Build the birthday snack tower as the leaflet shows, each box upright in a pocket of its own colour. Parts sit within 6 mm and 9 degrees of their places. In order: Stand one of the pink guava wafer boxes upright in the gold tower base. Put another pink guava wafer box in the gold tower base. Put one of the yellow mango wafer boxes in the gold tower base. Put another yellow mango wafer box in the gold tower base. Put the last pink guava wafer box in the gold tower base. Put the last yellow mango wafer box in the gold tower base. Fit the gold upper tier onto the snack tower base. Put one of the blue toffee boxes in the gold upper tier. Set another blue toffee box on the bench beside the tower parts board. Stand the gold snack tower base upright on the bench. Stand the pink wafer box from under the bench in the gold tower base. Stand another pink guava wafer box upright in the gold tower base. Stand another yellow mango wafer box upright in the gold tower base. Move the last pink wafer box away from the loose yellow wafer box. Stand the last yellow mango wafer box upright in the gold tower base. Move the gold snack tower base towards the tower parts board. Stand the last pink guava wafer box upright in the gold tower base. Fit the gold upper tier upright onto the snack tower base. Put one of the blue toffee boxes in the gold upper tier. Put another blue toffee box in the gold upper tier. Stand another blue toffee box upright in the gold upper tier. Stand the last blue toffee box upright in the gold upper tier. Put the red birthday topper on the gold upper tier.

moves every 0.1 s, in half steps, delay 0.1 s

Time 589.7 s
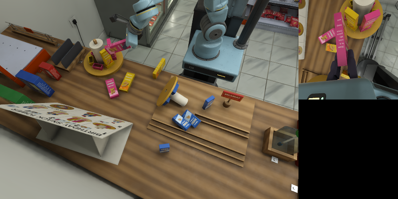C561 R458642404444583501498497600016e548559439

R488482512501534488500
R487482511499534489500
R487482513498534487500
R487482513498534487500
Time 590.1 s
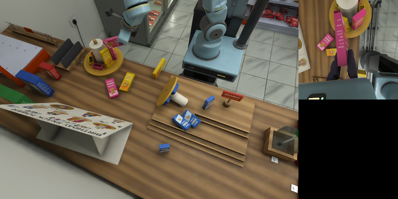C561 R455638407454588514524497597016e544560438

R487484513496534488500
R485484514496534488500e467510501
R484486512496532488500e465512502
R482486513494534487500
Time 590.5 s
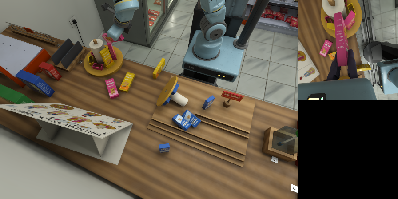C561 R452635410467592522548496588016e538562437

R484486512494534487500
R482486513495534489500
R482488513493534490500
R482488513492534488500
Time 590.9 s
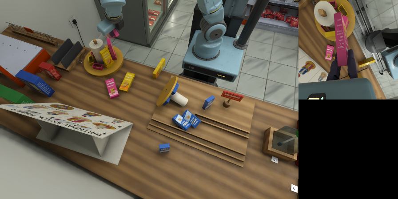C561 R449632413481595524568495573016e530565437

R481488512490534489500
R480490510490534489500
R479490512489532492500
R478490513489534492500
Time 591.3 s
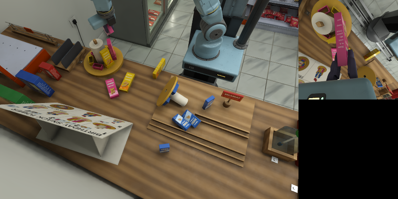C561 R445629415495598520584493554016e523568437

R479492512489534492500
R479492511487534493500
R479492511486532494500
R476492510486532494500
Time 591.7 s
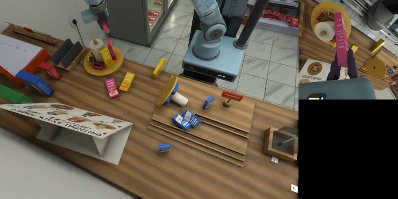C561 R440627418504599511595492531016e516572437

R474494511486532494500
R474494511487532495500
R474492511485532496500
R473494509483534497500
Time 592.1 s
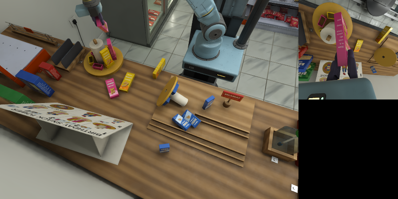C561 R434626420510600499599491508016e510576439

R472496512484534499500
R473496509484532499500
R471494510485532501500
R470496511485532501500
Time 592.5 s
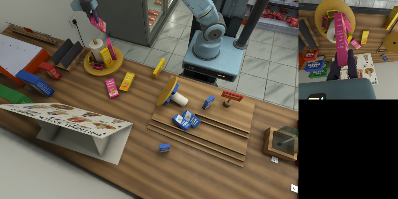C561 R428625422509598484598489484016e505580442

R469496509483532502500
R467498510484532504500
R468498512485532505500
R468498512483532506500
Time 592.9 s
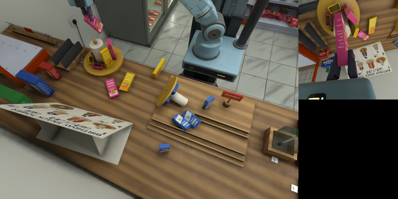C561 R421624424501596472592488462016e502582446

R466498512483532506500
R465500511483532506500
R463500512484534508500
R464502513485532510500
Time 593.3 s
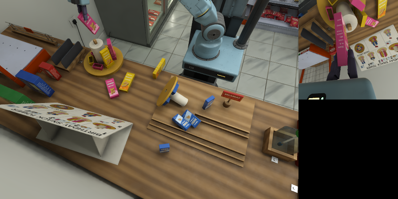C561 R414624426489591461581486443016e501583449

R458506514486530512500
R454514516487528511500
R461526515489522510500
R471542510493512508500
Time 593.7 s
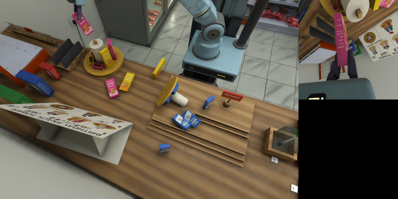C561 R405626430473586457568485428016e501584452

R487564502494502505500
R503582496496496502500
R512584496498494501500e497506521
R512580496499494503500
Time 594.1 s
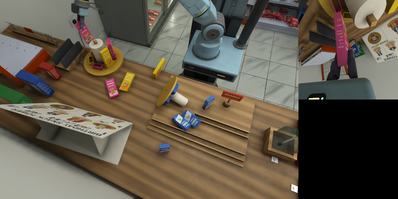C561 R403641430470583454567484428016e499586454

R506564499
R502544499
R500528500
R500516500
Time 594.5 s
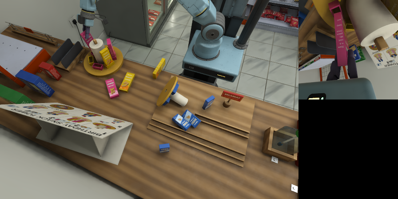C561 R404653430470583453569485429016e498587457

R500506500
hold
hold
R500504500502500499500
R499510498
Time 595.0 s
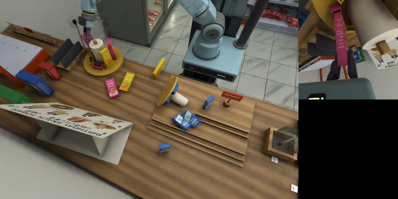C561 R404655430470583453569485429016e497588458

R497510499
R497506499
R496504500
R496504500
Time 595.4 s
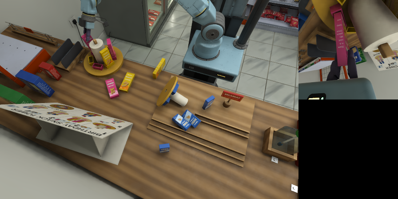C561 R404657429470583453569485429016e497589457

R502506499501500506500
R512510496504500513500
R516514496507500519500
R515518495507500519500
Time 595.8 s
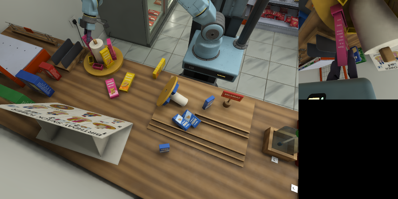C561 R404658429466582454570489429016e498587458

R513518496504500513500
R508514498503500510500
R503508501
R502504499
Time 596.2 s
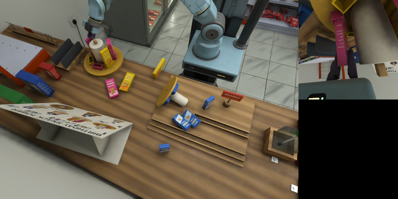C561 R407662428457580457570500429016e501584459

hold
hold
hold
R500502500500500500510
R500502500500500500507
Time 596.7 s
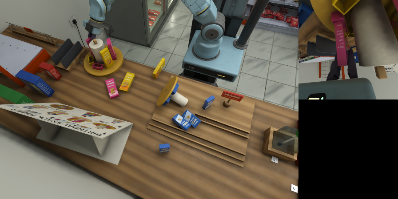C561 R407662428457579457570500429016e502584459

hold
hold
R500498500
hold
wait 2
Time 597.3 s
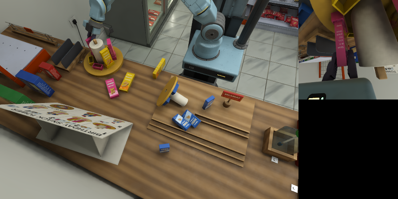C561 R407662428457579457570500429023e502584459

R505490502
R513476507
R519458515
R523446520
R524448517
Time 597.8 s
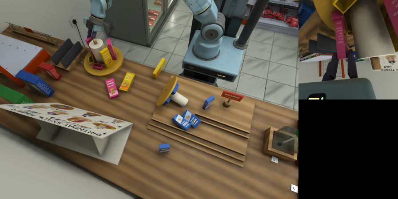C561 R409657430456579458570501429023e505581459

R526460512
R538476501501498497500
R556486488503498496513
R575494476508496494500
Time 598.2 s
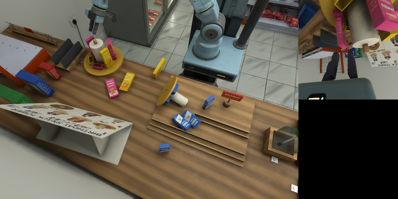C561 R416648432457580457571500429023e513575459

R590502471511492490500
R598508467513490487500
R597512465515490486500
R596516464515490486500
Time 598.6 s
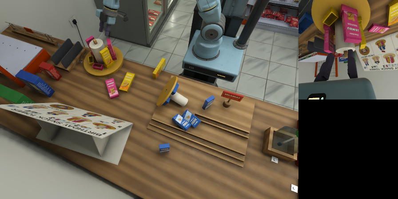C561 R434648427464585462574501433036e525567454

R596520464515488486500
R596526464517488485500
R590532464515490486500
R589536463516488488500
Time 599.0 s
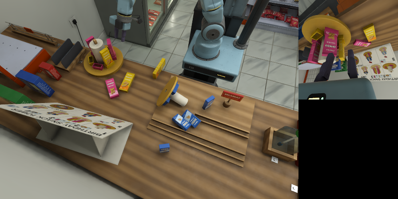C561 R455652419476592470579500439036e536562447

R589538463516488488500
R590542464518488487500
R589542467518488487500
R587538468517490489500
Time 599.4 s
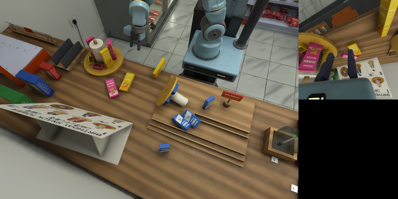C561 R475661411487597480584500446036e542560442

R588536470515490490500
R586530471512492492500
R577526475508494494500
R560518481505496497500
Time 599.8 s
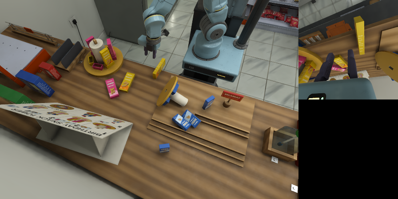C561 R493668404495599490588500452036e546559438

R540510487
R524506490
R513504494
R505502497
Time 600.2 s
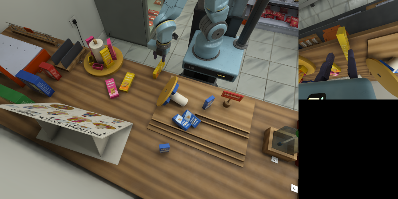C561 R503671401496600493588500453036e549559436

hold
R500500500
hold
hold
hold
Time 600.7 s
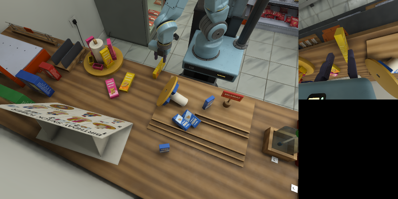C561 R504671401496600492588500453036e549559436

R498508501
R497520499
R497532499501500497500
R496540502
